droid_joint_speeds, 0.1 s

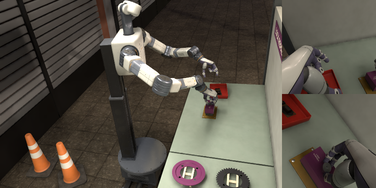R joints 75 47 -102 99 44 -45 58, 586 -186 80, -1 0 -100, 97 26 -1, 16, tips 10 31 123, 24 62 125, 6 62 124, -10 40 62, -21 39 55. L joints 40 30 -47 103 36 -53 57, 606 25 184, 10 -56 -82, -98 7 -17, 49, tips 15 -3 125, 15 -90 126, 6 -44 74, -10 -40 66, -22 -39 59. Torso joints 806. Base. Camera 462 -1702 1101, -19 84 -51, 98 15 -13

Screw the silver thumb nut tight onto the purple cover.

[-0.23, -0.33, 0.30, 0.04, -0.45, -1.34, 1.48, 0.99, 0.000, 0.000, 0.000, 0.000, 0.000, 0.000, 0.000, 0.000, 0.000, 0.001, -0.001, -0.017, -0.005, 0.001, -0.016, 0.00, 0.00, 0.00, 0.01, -0.01, -0.01, 0.01, 0.49, 0.000, 0.000, 0.000, 0.000, 0.000, 0.000, 0.000, 0.000, 0.000, 0.000, 0.000, 0.000, 0.000, 0.000, 0.000, 0.000, 0.000, 0.000, 0.00]
